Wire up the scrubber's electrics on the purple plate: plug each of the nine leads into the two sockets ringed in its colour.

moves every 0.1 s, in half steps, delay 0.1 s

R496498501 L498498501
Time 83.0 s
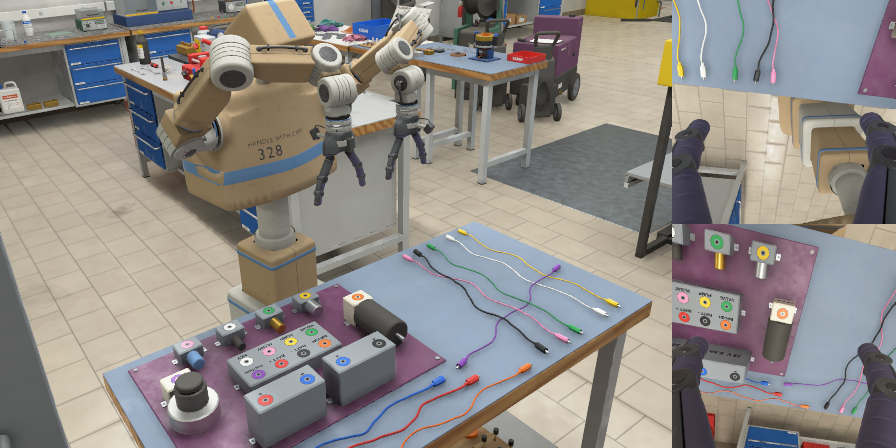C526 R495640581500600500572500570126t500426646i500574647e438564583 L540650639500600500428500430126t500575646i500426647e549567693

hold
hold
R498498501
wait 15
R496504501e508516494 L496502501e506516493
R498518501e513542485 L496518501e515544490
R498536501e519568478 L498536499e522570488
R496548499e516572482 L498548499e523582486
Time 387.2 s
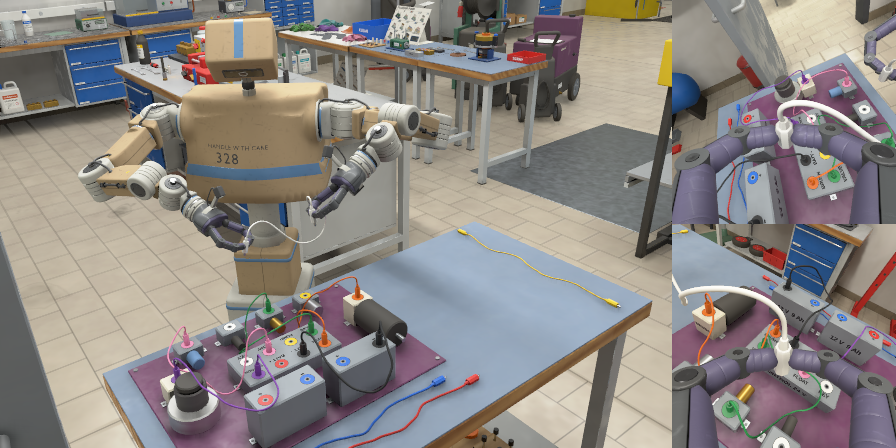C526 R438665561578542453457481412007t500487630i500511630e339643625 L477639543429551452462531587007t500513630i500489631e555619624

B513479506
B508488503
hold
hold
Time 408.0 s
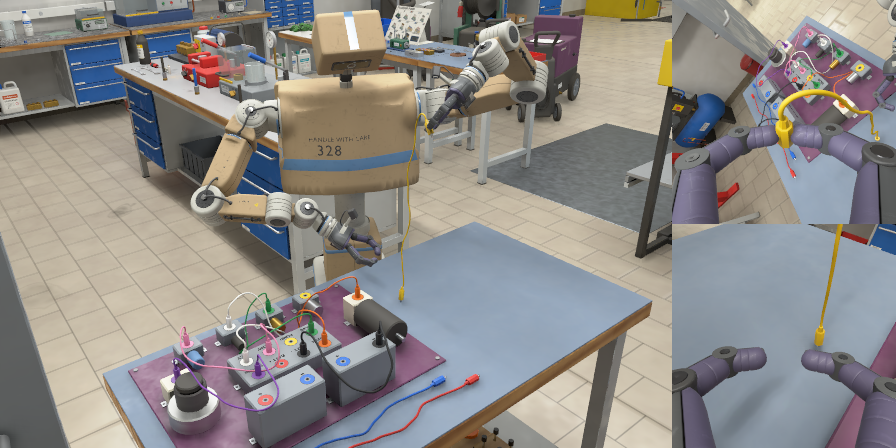C526 R519704610583550476473500404026t500478630i500521630e405671637 L546608587431557455495558581007t500513630i500489631e622599652

hold
hold
R499498502 L501496504
hold
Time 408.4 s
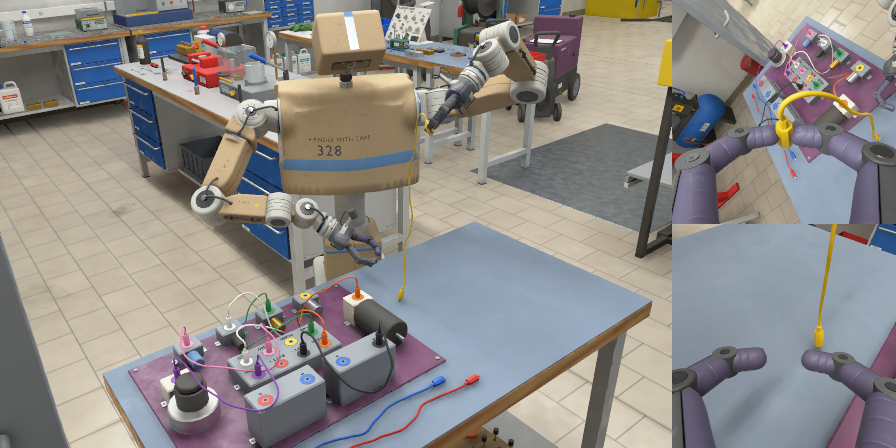C526 R519704610583550476473500404026t500478630i500521630e405671637 L546608587431557455495558581007t500513630i500489631e622599653

hold
L498498501
hold
hold
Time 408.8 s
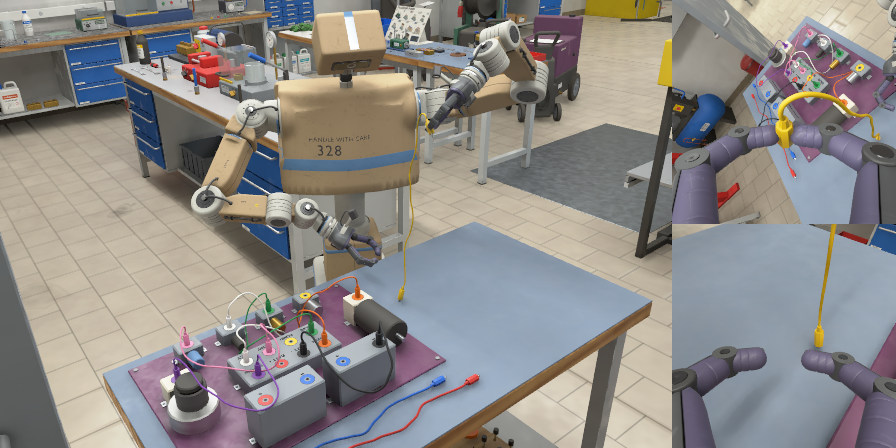C526 R519704610583550476473500404026t500478630i500521630e405671637 L546608587431557455495558581007t500513630i500489631e622599653

hold
hold
R503506488497500503500
R510518474496500507500
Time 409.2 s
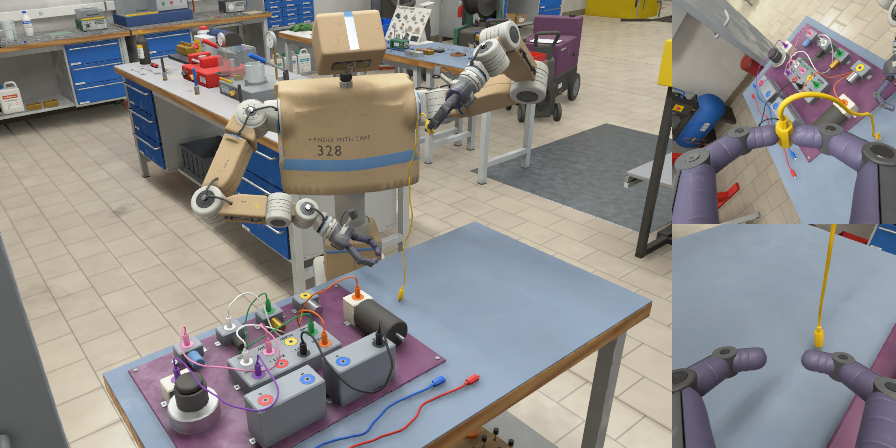C526 R519704610583550476473500404026t500478630i500521630e405671637 L546608587431557455495558581007t500513630i500489631e622599653

R519532458492500514500e541490473
R526544447487500521500
R535548446484498525500
R539550451487498523500
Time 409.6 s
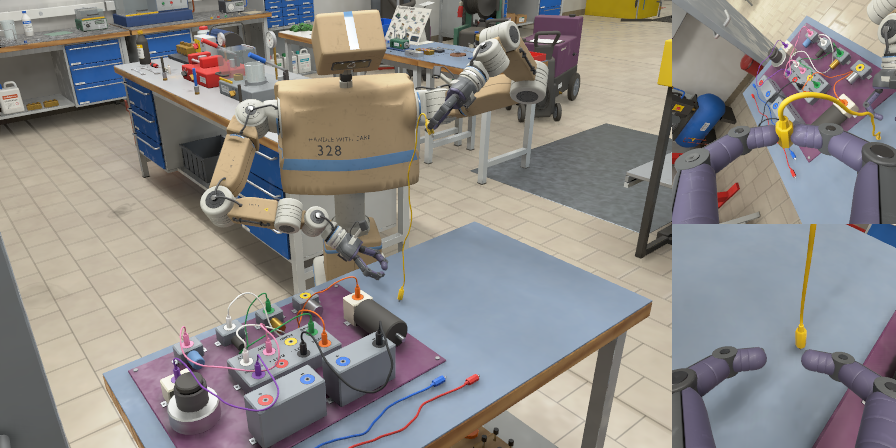C526 R523712600577557473474490404026t500478630i500521630e412670633 L546608587431557455495558581007t500513630i500489631e622599653

R538544461492500514500
R535536473
R525524485
R515514492
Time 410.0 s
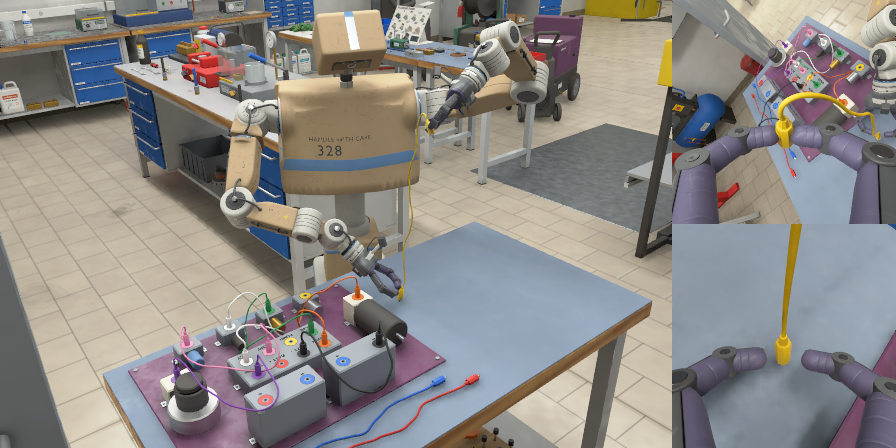C526 R531721592573562471476483404026t500478630i500521630e426670630 L546608587431557455495558581007t500513630i500489631e622599653

R505506497
hold
hold
hold
hold
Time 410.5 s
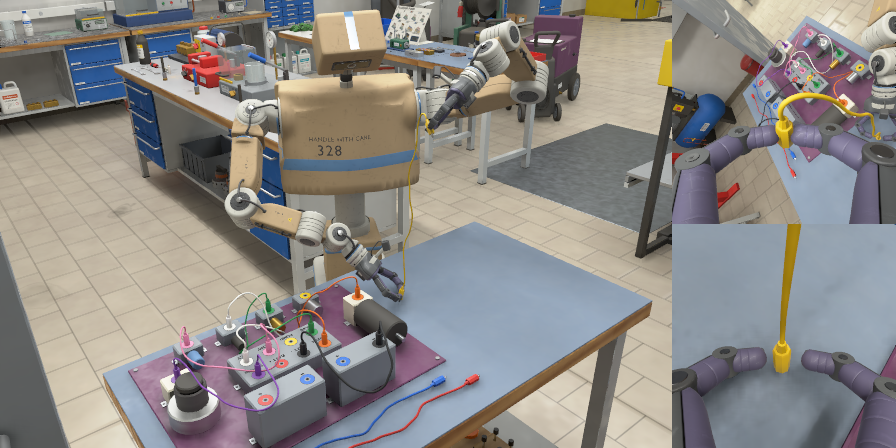C526 R533723592572562471476483404026t500478630i500521630e429670630 L546608587431557455495558581007t500513630i500489631e622599653

Rt500504500i500495500
hold
Rt500504500
Rt500503500i500495500
Rt500503500i500495500
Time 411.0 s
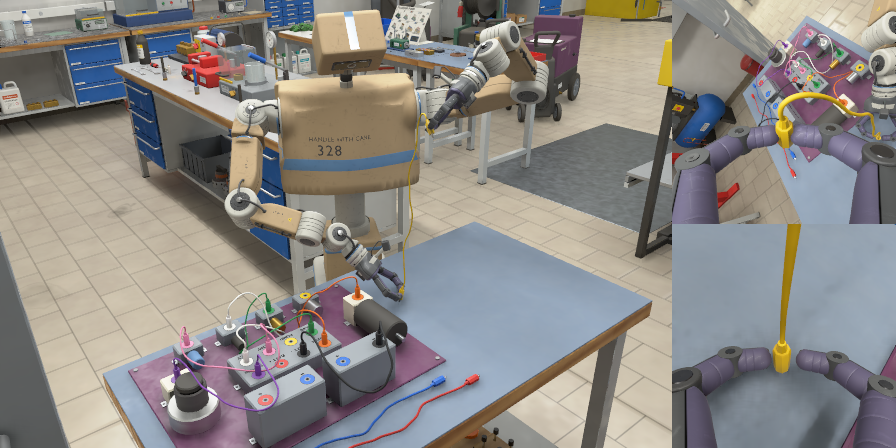C526 R533723592572562471476483404018t500482630i500517630e429671630 L546608587431557455495558581007t500513630i500489631e622599653

Rt500503500i500495500
Rt500503500i500495500
Rt500504500i500495500
Rt500503497i500493496
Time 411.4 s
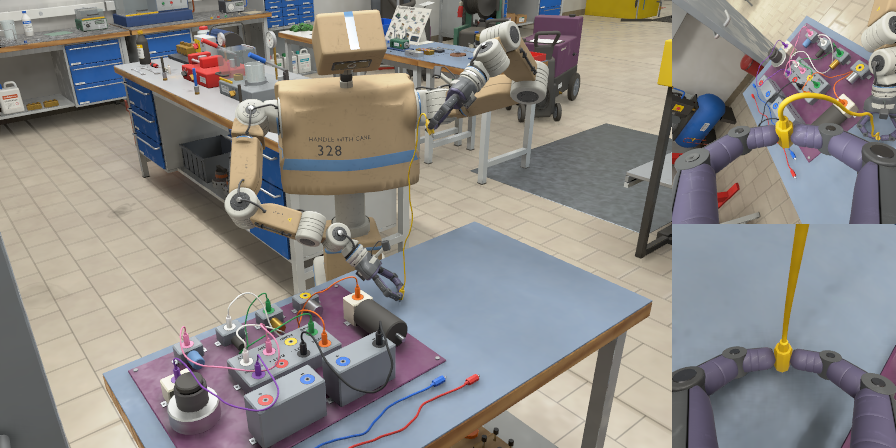C526 R533723592572562471476483404010t500485630i500512631e429670630 L546608587431557455495558581007t500513630i500489631e622599653

Rt500511492i500482487
Rt500518486i500472476
Rt500520485i500471474
R499494502t500520486i500471476 L496498505
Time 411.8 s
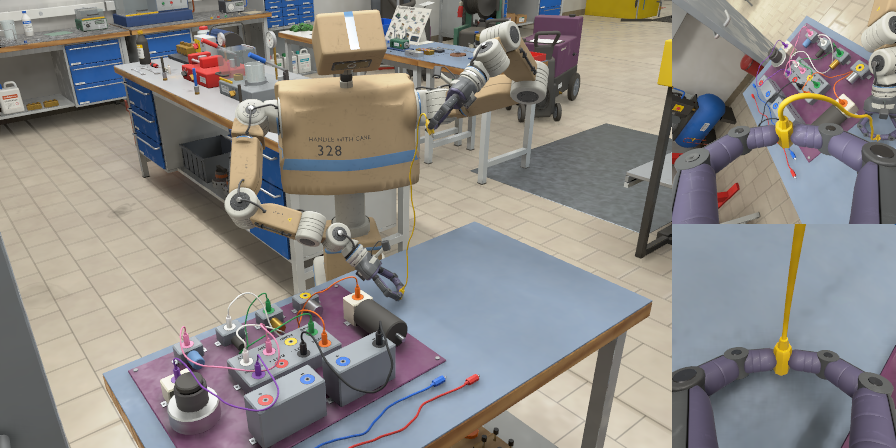C526 R533723592572562471476483404007t500487629i500510630e429670630 L546608587431557455495558581007t500513630i500489631e622599653

R500482500t500517489i500475481 L499502510502502501500
R499464498499498498500t500513492i500479486 L501506519501504502500
R489436486500492494500t500510494i500482489e484466477 L504516535503506503500
R480414475498486491500 L504528549505510504500
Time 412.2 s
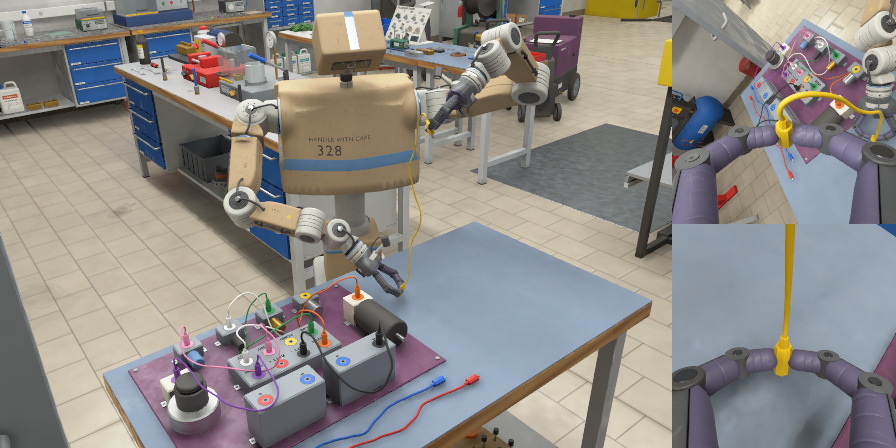C526 R533718591573561471476483404007t500487629i500510630e428669629 L547609589430557457496557582007t500513630i500489631e623600653

R469400464497482489500t500512493i500480487 L500538556508512502500
R460402459497482489500t500514491i500477484 L492548554510512503500t500487492i500522483
R452404459497482489500t500517488i500474480 L481554544510510501500t500485490i500525479
R446404457497484489500t500515491i500477484 L470560537508510500500t500483488i500528476e510528503
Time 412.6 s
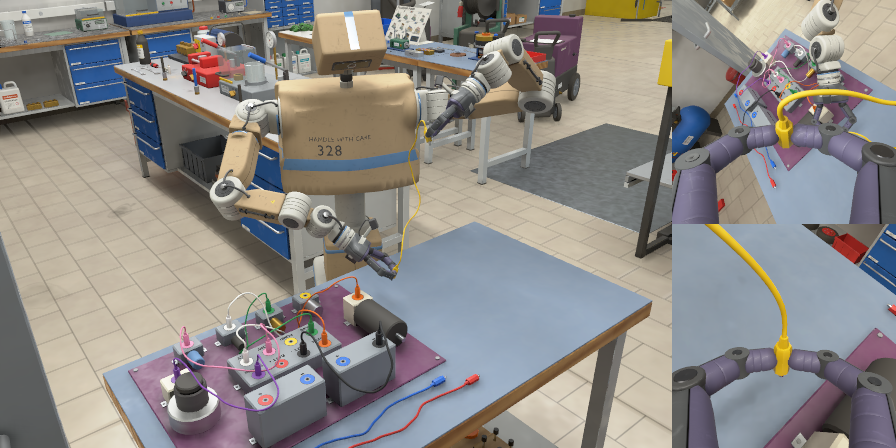C526 R527699584580555479486483402006t500487629i500510630e421660624 L546618600426557465500553585007t500513630i500489631e629606657

R445404461498486491500t500517488i500474480 L455564526508510500500
R444404463498490491500t500519486i500471476e467440484 L444568519508510502500t500486491i500524481
R445406467498492493500t500521484i500469472 L434570512507508504500t500490494i500519486
R446408472498494493500 L425570507507506506500
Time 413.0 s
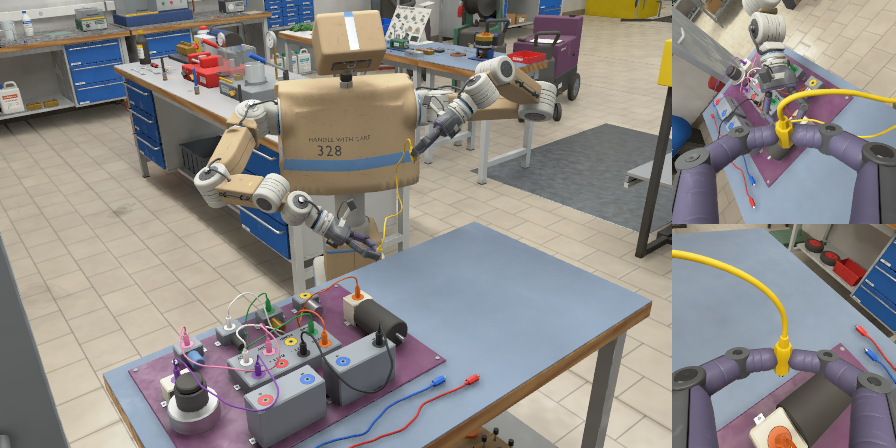C526 R516680575585550485493482402006t500487629i500510630e414649621 L537632604423558473506548588007t500513630i500489631e630613656

R451414475497496495500 L424564505506504508500t500489494i500521485
R454424478497498495500t500518487i500472477 L428558504505502510500t500486491i500524481
R467442486499498496500t500515490i500476482 L447540503504500507500t500484489i500527478
R479464494499498496500t500511493i500481487 L468524503503498505500t500481487i500529474
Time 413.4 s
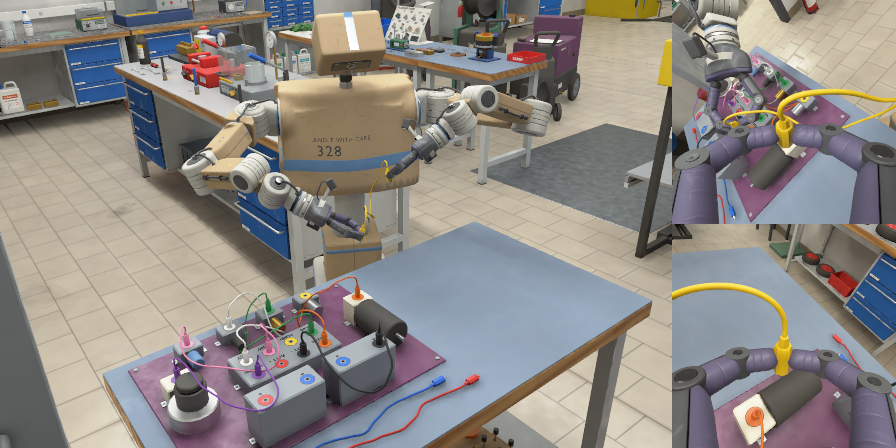C526 R506664570588546486495480402006t500487630i500510630e408639620 L522645605420555477505544589007t500513630i500489630e625621648

R490480497i500482488 L485508502t500482487
R496492501 L495502503499500502500t500485491i500525480
Lt500489493i500521484
L501496502t500490494i500519486
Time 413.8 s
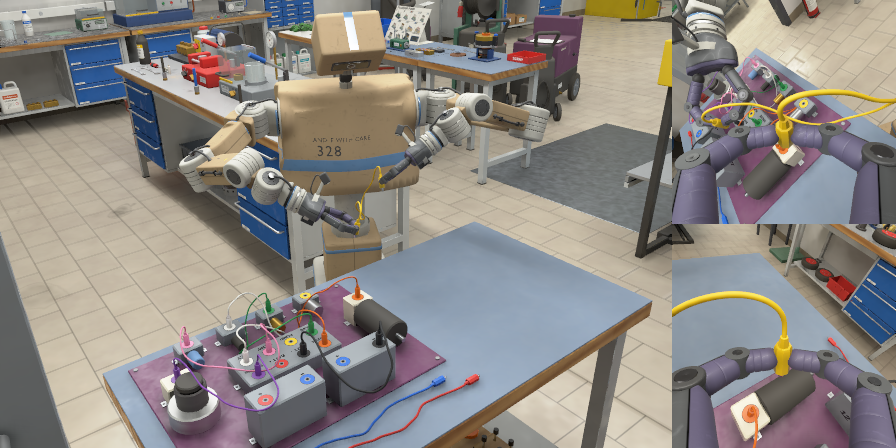C526 R504660569588545487496480402006t500487630i500510630e406637620 L519647605419554477504544590007t500513630i500489630e622624646

hold
hold
L500496500
hold
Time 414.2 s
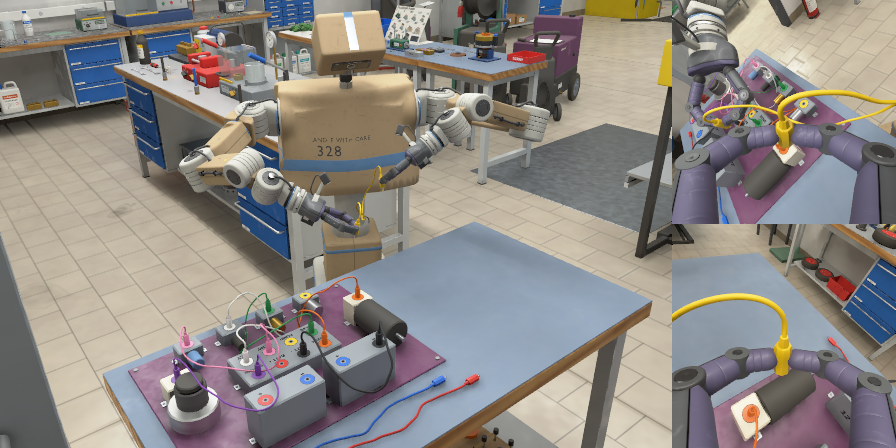C526 R504660569588545487496480402006t500487630i500510630e406637620 L519647605419554477504544590007t500513630i500489630e623624646

hold
hold
hold
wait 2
B503493505
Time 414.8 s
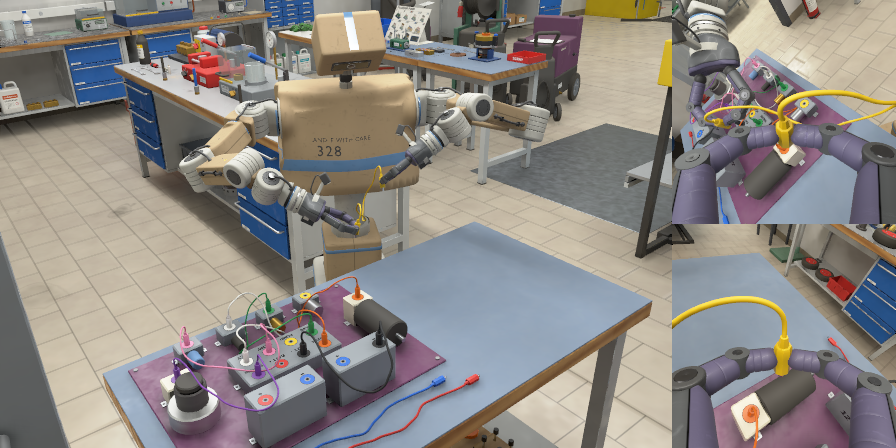C526 R504660569588545487496480402006t500487630i500510630e406637620 L519647604419554477504544590007t500513630i500489630e623624646

B509481514
B517467524
R490500497 B522456532
B526449537
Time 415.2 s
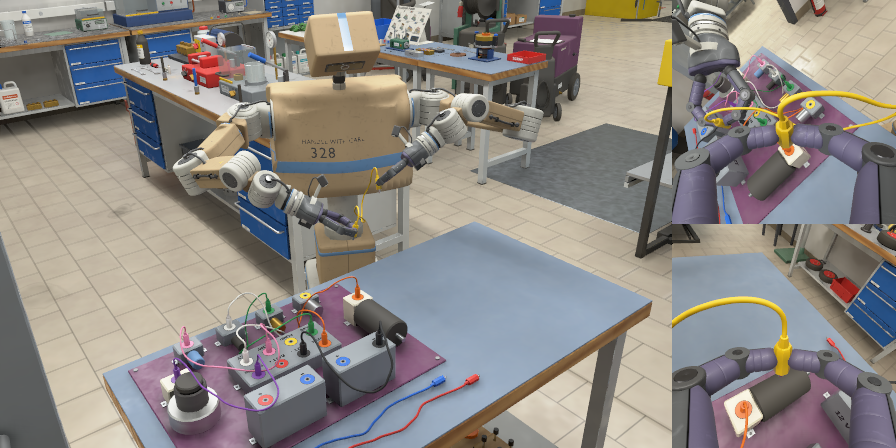C526 R502660564589545491500480402006t500487630i500510630e403637613 L516647600420553474500544590007t500513630i500489630e617624646

B526448537
B524453534
B520461529
B513474519
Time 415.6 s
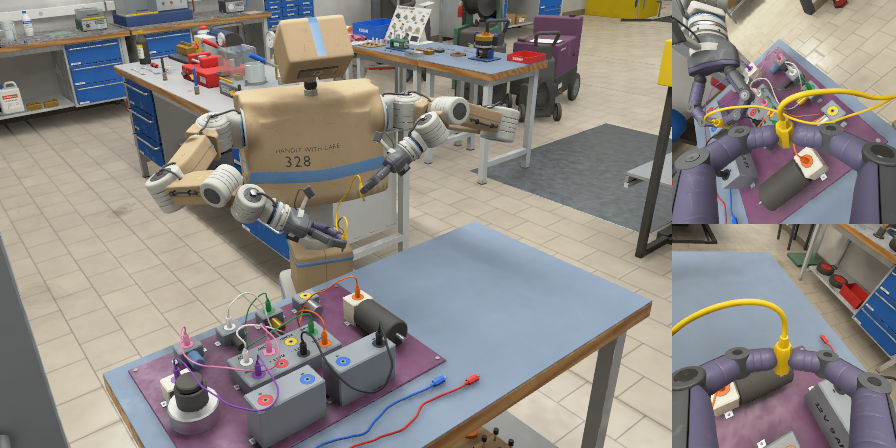C526 R496661552589545500510480402006t500487630i500510630e393637591 L506647589423554466491544589007t500513630i500489630e603624646

hold
L506496508
hold
hold
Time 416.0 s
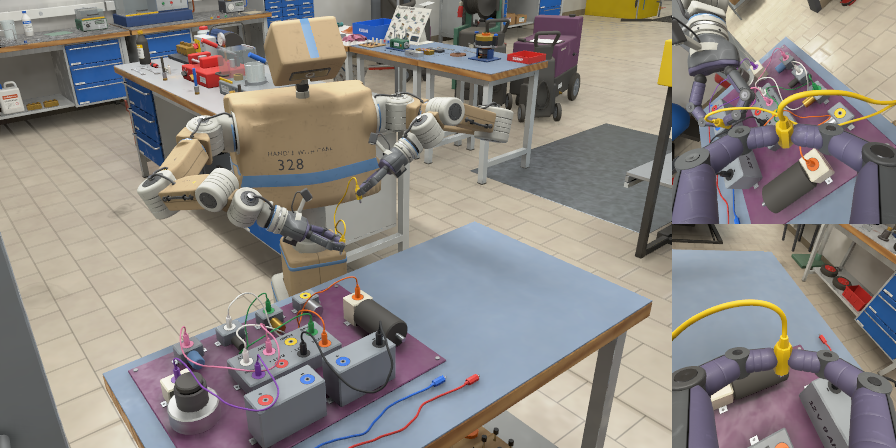C526 R496660550589545502512480403006t500487630i500510630e390637583 L505647588424553464489544589007t500513630i500489630e599624646

hold
R498498501 L498498499
hold
hold
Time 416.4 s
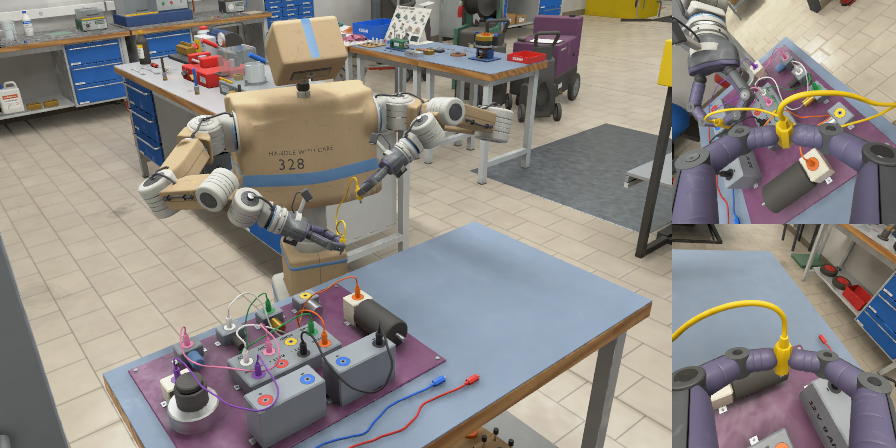C526 R496660550589545502512480403006t500487630i500510630e390637583 L504647587424554464489544589007t500513630i500489630e599624646

hold
R490494497 L485506500499500502500
R478492489501500502500 L468518497499498504500
R460492480 L442536493500498508500
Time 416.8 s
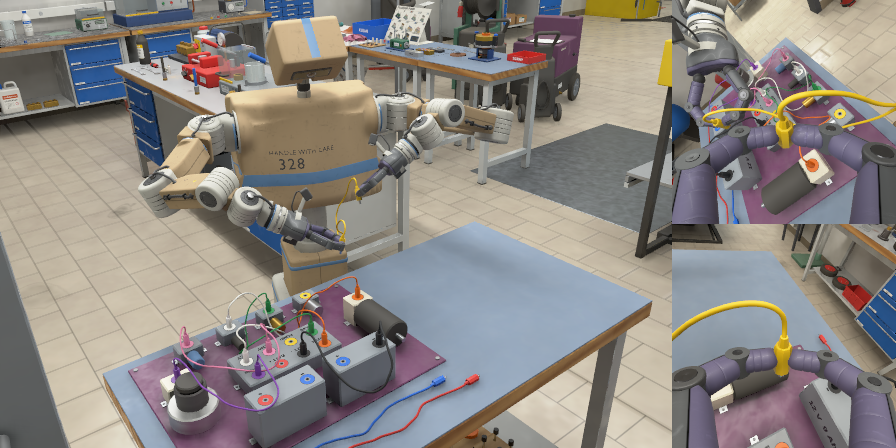C526 R495660550589545502512480403006t500487630i500510630e390637583 L503648587423553464488544589007t500513630i500489630e599625646

R448498472504500501500 L424552490501496511500
R443518469508500502500 L414568489504490514500t500489494i500521485
R448538472512502501500 L417576492509482513500t500486491i500524481
R454558478512502501500 L426586495513476514500t500484490i500527478
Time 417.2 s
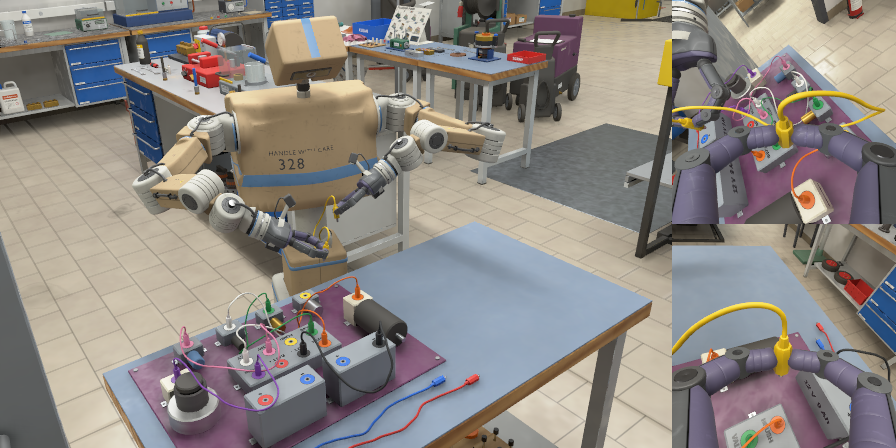C526 R485662544588546504513485402006t500487630i500510630e387635584 L488660585421548461481541589007t500513630i500489630e592634638

R457572483512502501500 L438590498515474513500t500481487i500529474e452580486
R460580488510502503500 L448596501519470514500t500479485i500531470e453584497
R461584491510502503500 L451598502521466514500t500478483i500534466e450588506
R464586494510504503500 L458594507525460516500
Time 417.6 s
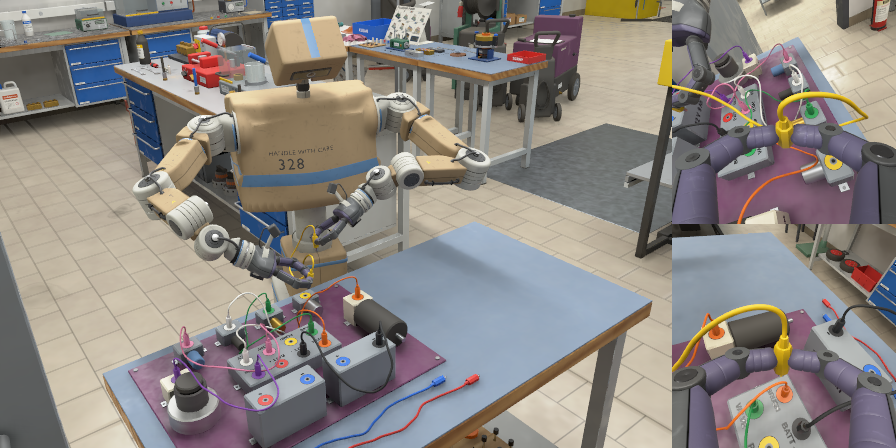C526 R476678540588547507511493401006t500487630i500510630e386639585 L475679583425546452460527588007t500513630i500489630e582651634

R468582495509506505500 L464586508528456519500
R468584501507504506500 L465582513528458517500
R469574506505502506500i500480486 L469572514525466514500
R473556507503502503500t500510494i500482487 L476554512517478507500
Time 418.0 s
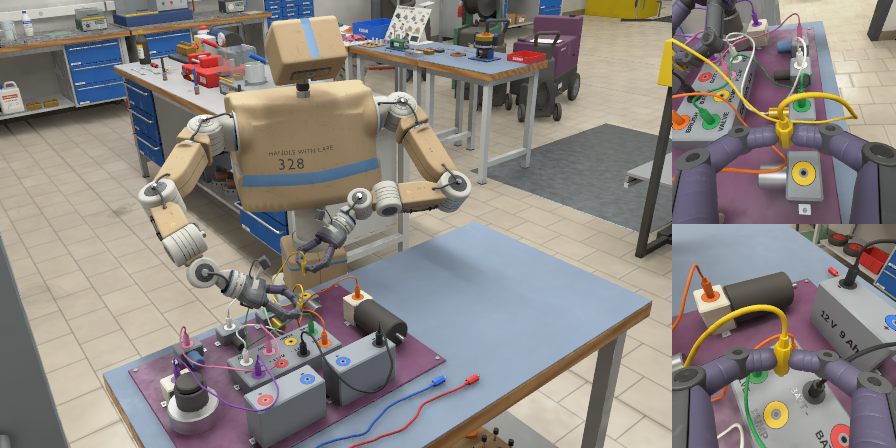C526 R469695538587549507509499400006t500487630i500510630e388644585 L468696584435548442436505576007t500513630i500489630e571669639

R481536507501502502500 L483536509508488502500e475522507
R492514506 L492516506t500479485i500533469
Lt500482488i500529474
R501496504 Lt500485490i500526479
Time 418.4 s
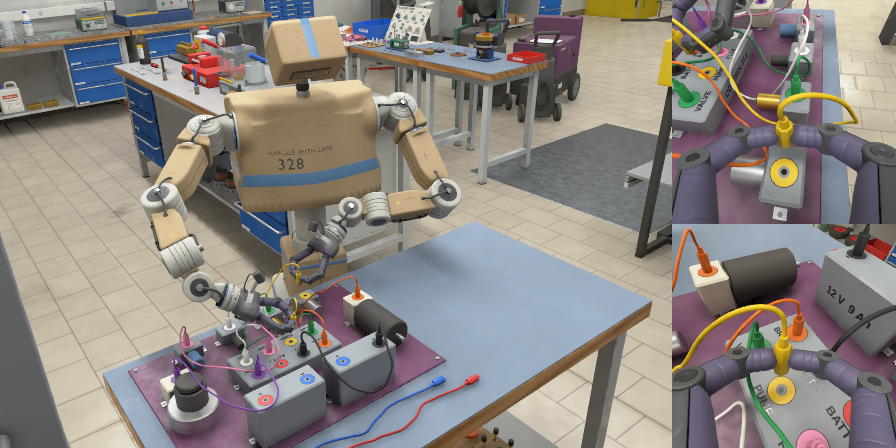C526 R465703539587550507508500400006t500487630i500510630e389647586 L464703585438550439430500571007t500513630i500489630e565675641

Lt500489493i500521484
Lt500490494i500519486
hold
R503494505
R504494507
hold
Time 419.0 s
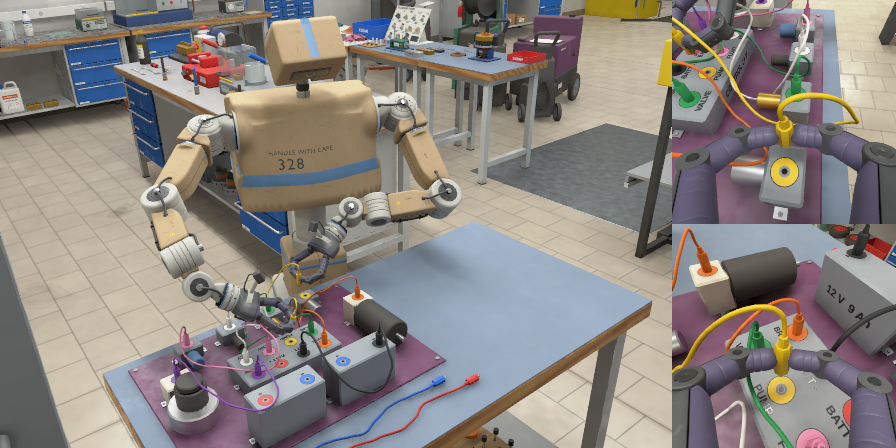C526 R465702539586550507508500400006t500487630i500510630e388647586 L465703585438550439430500571007t500513630i500489631e565675641

hold
hold
R497504503501500490500 L507504506
R493514502500500479500 L512514510
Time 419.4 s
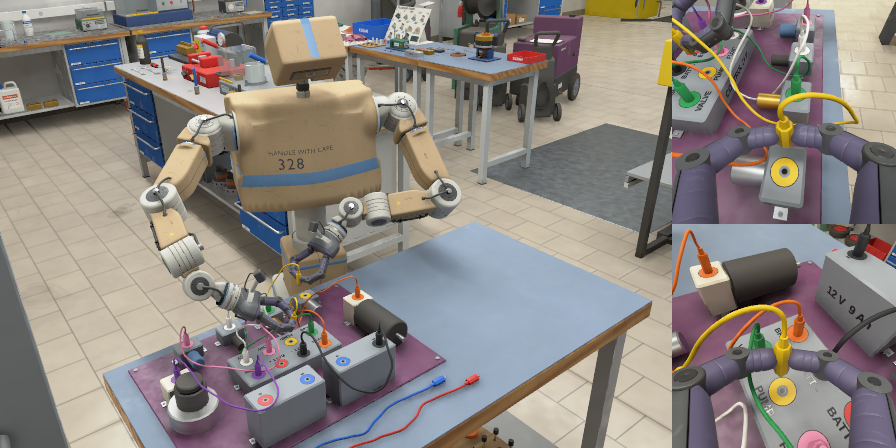C526 R465702539586550507508500400006t500487630i500510630e388647586 L465703585438550439430500571007t500513630i500489631e565675641

R491522502499500466500t500512493i500480486 L515526513499500498500
R491524502499500460500i500481488e548544508 L515532513
R493528502498500470500t500513492i500479487e552542509 L512530510
R496526505498500487500t500516490i500476483e546530507 L507522506
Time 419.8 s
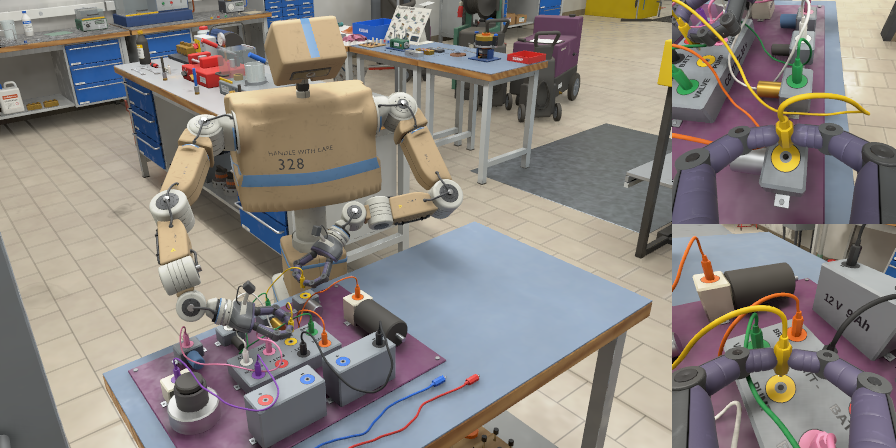C526 R464706538595531507508499400006t500487630i500510630e394653587 L467708587439551439430501571007t500513630i500489631e567677645

R500518506t500518487i500473479 L503516503
R502514507 L501512502
R502508507t500515490i500477484 L499508502
Rt500514492i500479486 Lt500489494i500521485
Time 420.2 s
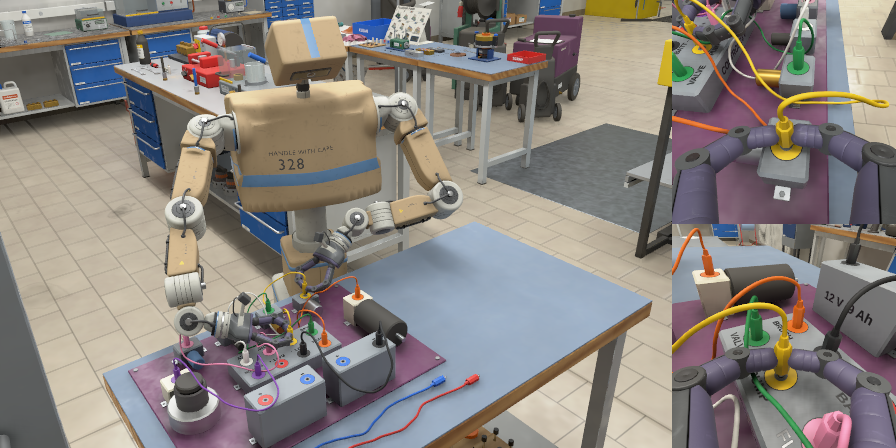C526 R463711538596525507508497400006t500487630i500510631e400658588 L468712587439551439430501571007t500513630i500489630e567679646

Rt500516489i500476482 L501504502t500486492i500524481
R501500504t500518487i500473478 Lt500484490i500527478
Rt500520485i500470475 Lt500482488i500529474
Rt500522483i500467471 Lt500479485i500531470
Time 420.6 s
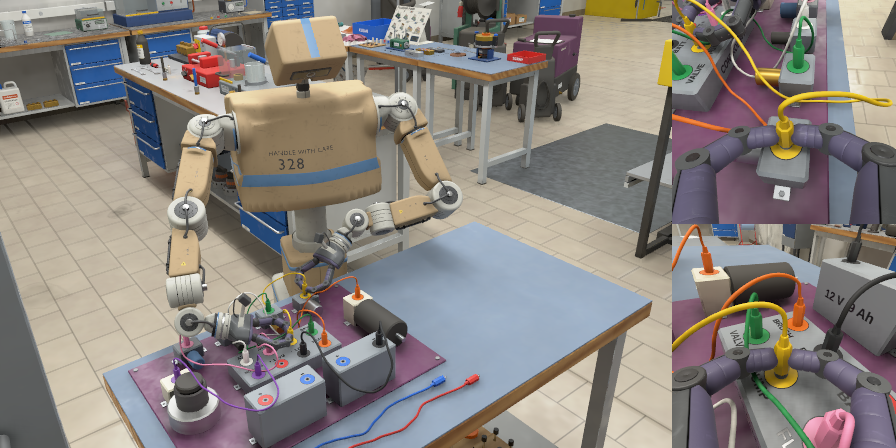C526 R463711538596526507508497400006t500487630i500510631e401658589 L468713587439550439430501571007t500513630i500489630e567679647

Rt500524480i500465467 Lt500477483i500533466
hold
Lt500476481i500534469
Rt500525480
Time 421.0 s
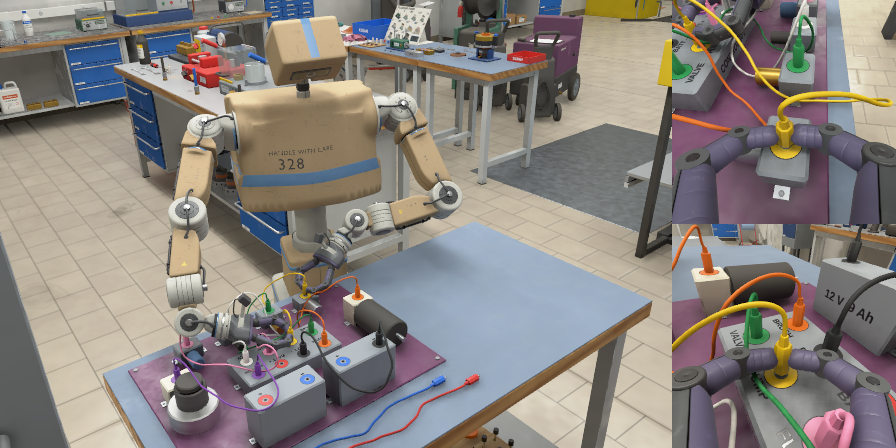C526 R463711538596525507508497400006t500488630i500510631e401658589 L468713587439551439430501571007t500513630i500489630e567679647

R501502504 L501502502
R501504504 L501504502
R500506506 L501508502i500535467
R500508506 L501512502
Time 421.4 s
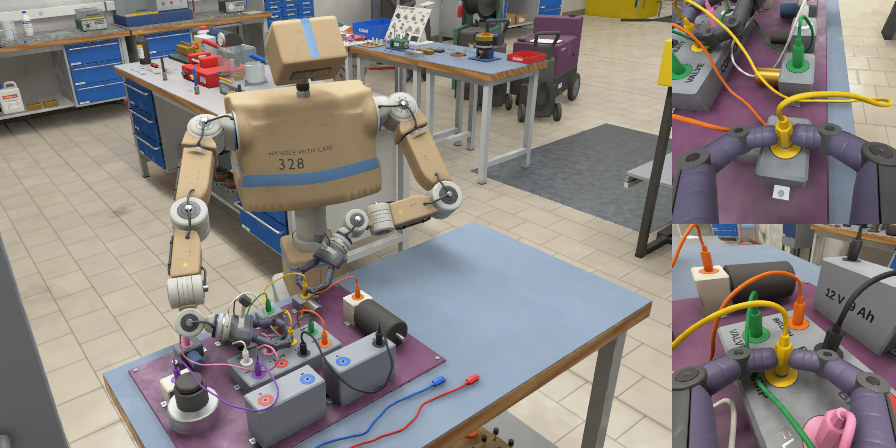C526 R463712538596526507508497400006t500488630i500510631e402659589 L468713588439550439430501571007t500512630i500489631e567679647

R501512504 L501516502
R501514504 L501518502
R501514504 L501520502
R501516504 L501516502
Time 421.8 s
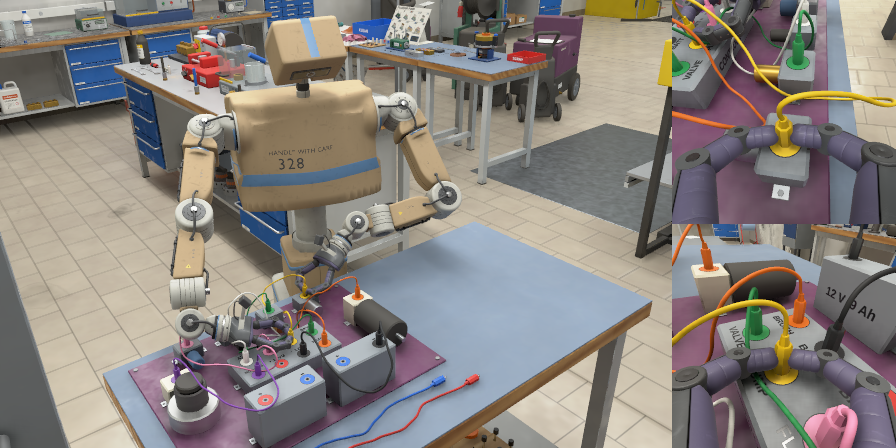C526 R463713538596525507508497400006t500488630i500510631e404660590 L468714588439550439430501571007t500512630i500489630e567679647

R500518506 L501518502
hold
hold
R501512504t500524480i500465468 L501514502501500498500t500477482i500535470
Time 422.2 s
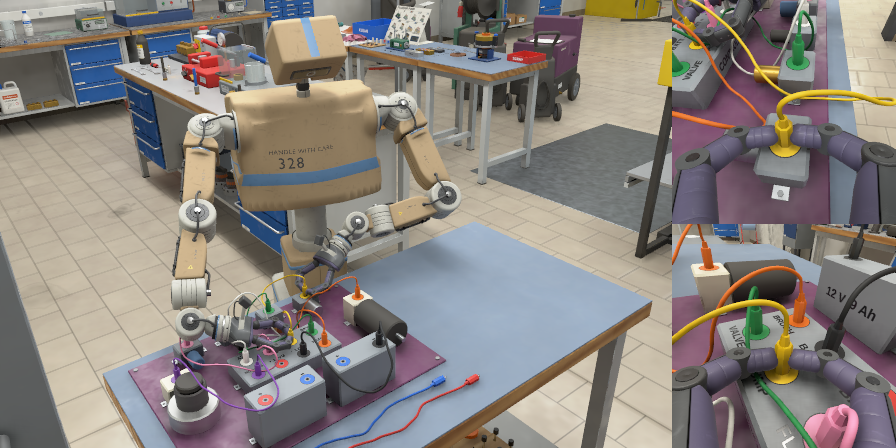C526 R463713538596525507509496400006t500488630i500510631e405661590 L468714587439550439430501571007t500512630i500488630e567680647

R501508504t500515489i500476481 L501510502t500485489i500524481
R501504504500500500500t500501497i500497495e504502501 L501506502t500500498i500504495
R501500502t500491501i500510500e504500501 L501502502t500509502i500491500
R496492501500500506500t500490501i500513500e488482490 L504494507t500510502i500489501
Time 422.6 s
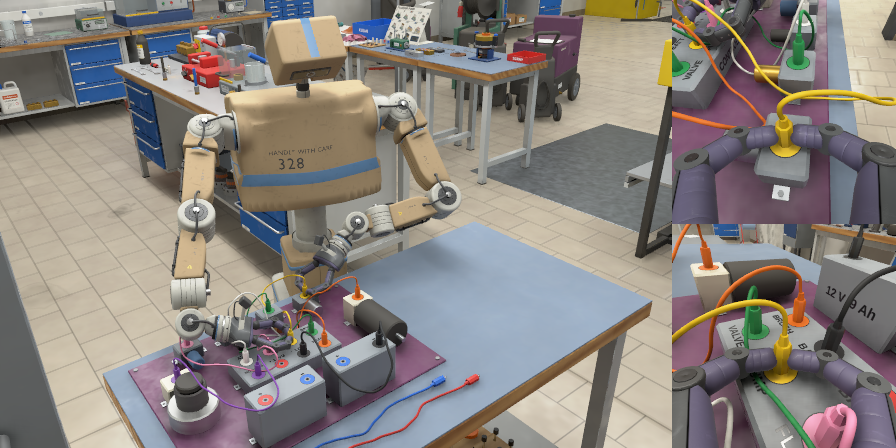C526 R463713538596526508509497400007t500486629i500510629e405661590 L468715587439550439430501571008t500513629i500489629e567680648

R487474500500500515500t500490502i500514502e463456479 L509482513498502499500t500510502i500488502
R474452505500498529500t500494500i500510501e437428473 L515470519t500504499i500495501
R460438507500494544500t500500499i500504500e432414476 L522462523496502499500t500500499
R453428505499492552500i500499500 L528456527497502497500t500498499i500501500
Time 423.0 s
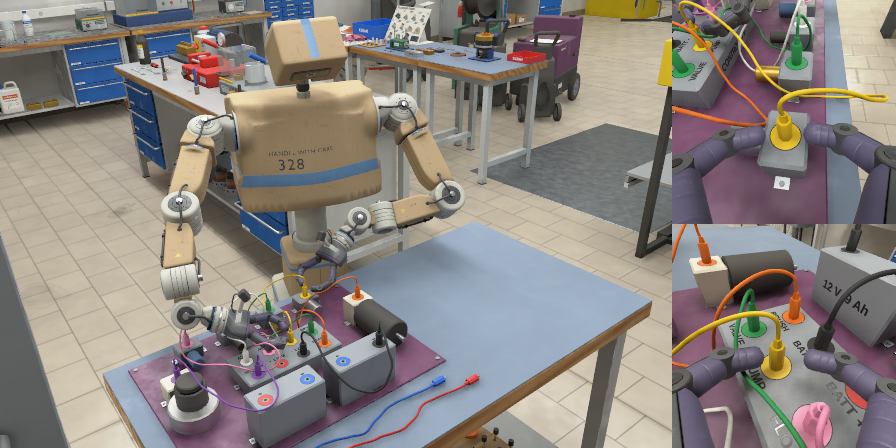C526 R460708537592539508509498400032t500476631i500524631e398653587 L470711590439550439430502572029t500523630i500478631e569679648

R453428503501492554500i500497500 L529456527497504495500e535472494
R453426503500494556500t500501500i500497500 L529456527e536468492
R454428501500494556500 L529456527499504498500e533468493
R451430502500496548500e528402491 L529454529499504496500
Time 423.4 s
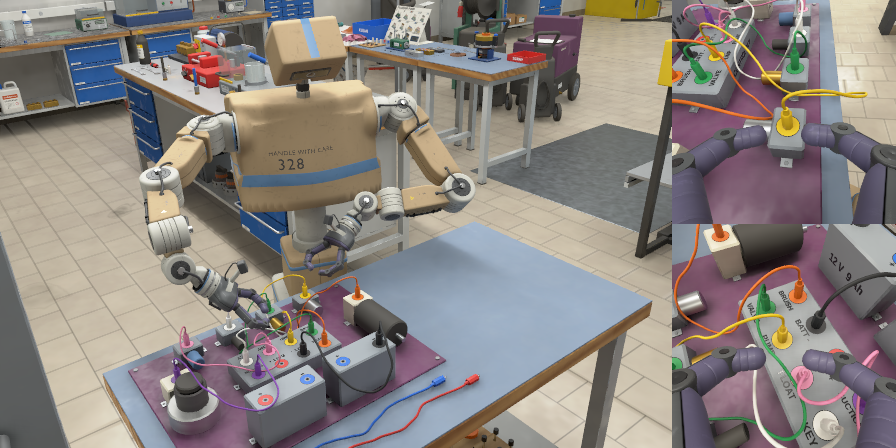C526 R449695536571570511514502401027t500478630i500522631e390635583 L476703595439551439432505573026t500522630i500479631e576674648

R449432502500500535500e513414500 L529454527497504495500
R441438510503506505500e452448513 L528456527
R433442516503512476500e404488528 L526460524497506497500
R420446523503516461500e381516542 L525468516496512499500
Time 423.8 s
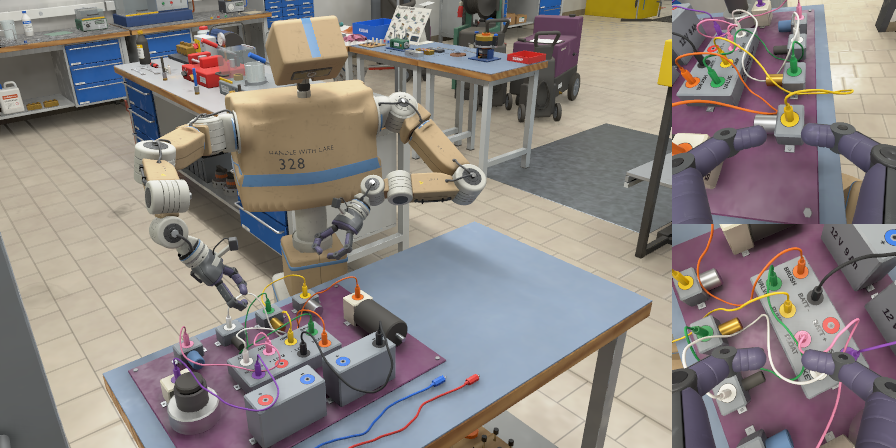C526 R438683536560579511512505401027t500478630i500521630e388618583 L482694600438551440434508575026t500522630i500479631e582667647

R414444525502518459500e382522553 L526474503494516500500
R410450530501518463500 L534484491494518500500
R404452535499520466500 L542488483492518498500
R399460537500520473500 L547492481495514496500
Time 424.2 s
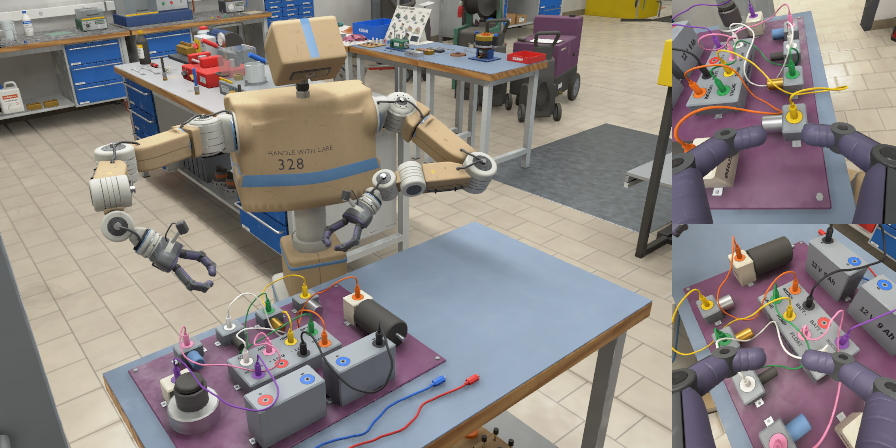C526 R420672541580560502500503400027t500478630i500521630e362622594 L488689600433549445443512581026t500522630i500479631e591660649

R396466541499522477500 L550494479495510494500
R393472546497524482500 L554496478497508495500
R394476550497524489500 L558496481499508496500
R394476550497524495500 L560494486499506496500
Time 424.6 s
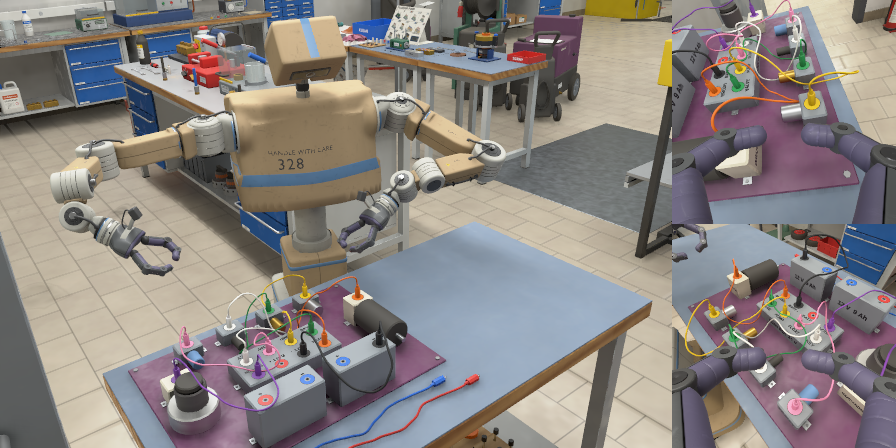C526 R398665548587548487484503401027t500478630i500521630e344626613 L498688596430550449449516585026t500522630i500479631e598653654

R391478551498524499500 L565494490502502494500
R392480556497526503500 L564496496504500495500
R394478556498528508500 L565496498504500495500
R402476557499526510500 L562494502504500495500
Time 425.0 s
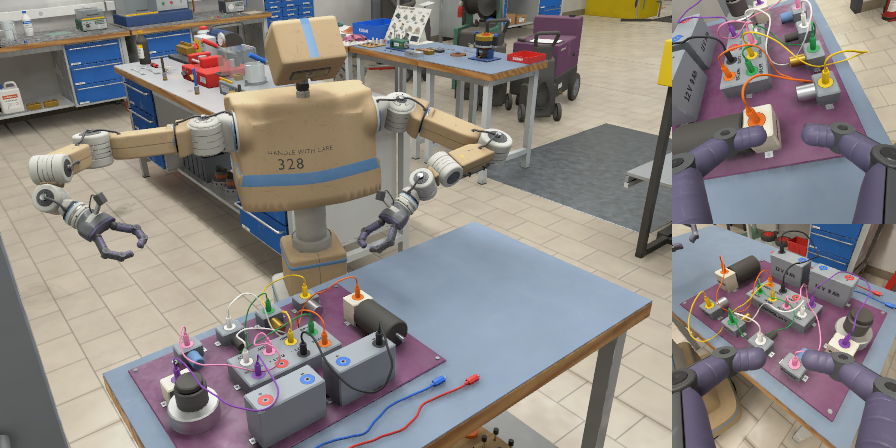C526 R375662558583547470465501406027t500478630i500521630e335625632 L511688594431553451451516586026t500522630i500479631e604647660

R412476551500524513500e487480565 L556492502504500495500
R435480537501520511500e496478551 L542494500
R462484524500512506500e499480533 L527496500501500498500
R484490512499506504500e502492515 L515498500
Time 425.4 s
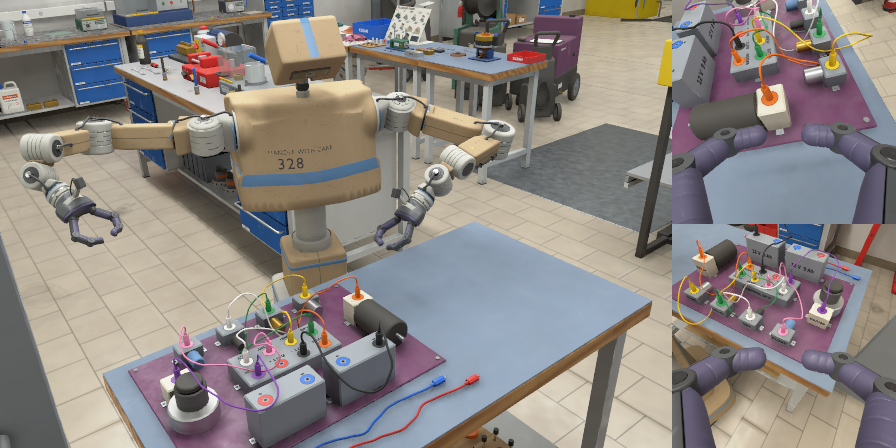C526 R359658566573553457451498413027t500478630i500521630e332621647 L521687594433556452452516586026t500522630i500479631e607643666

hold
R501498502500500500500 L501498502
hold
hold
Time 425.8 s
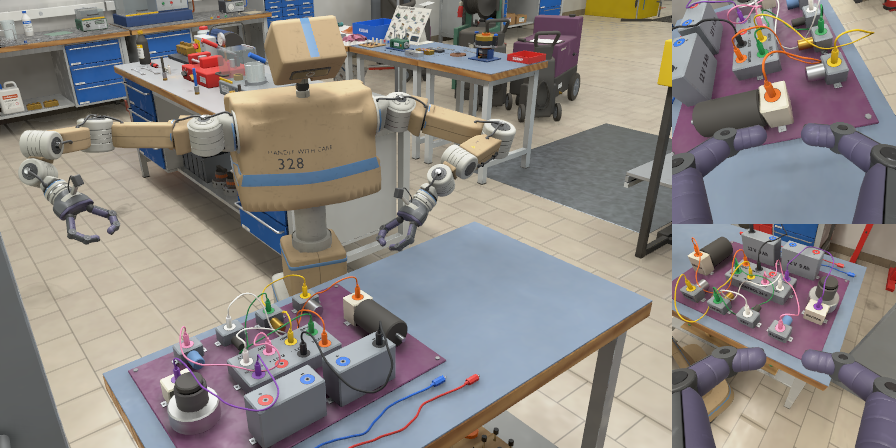C526 R357657567572553456450497414027t500478630i500521630e332620650 L522687594433556452452516586026t500522630i500479631e608642667

hold
hold
R502496501
L503498503
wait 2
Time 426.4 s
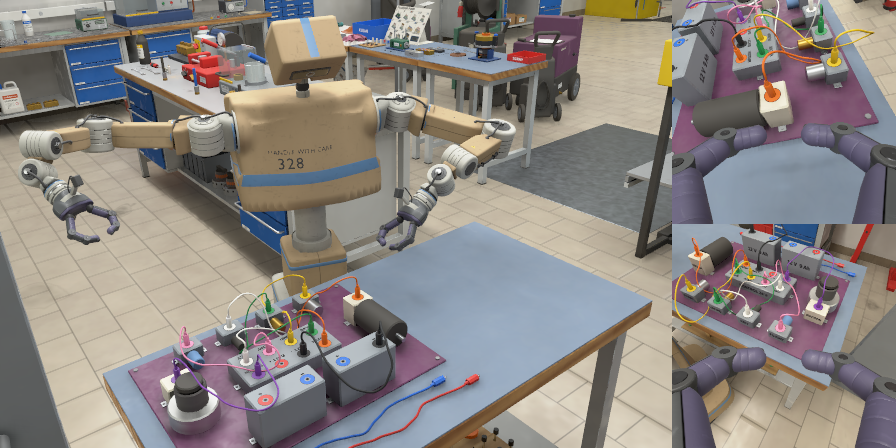C526 R357657567572553456450497414027t500478630i500521630e332620649 L522687594433556452452516586026t500522630i500479631e608642667

hold
B500499502
B499498506
B498496513
R501498502 L499498502 B497493520
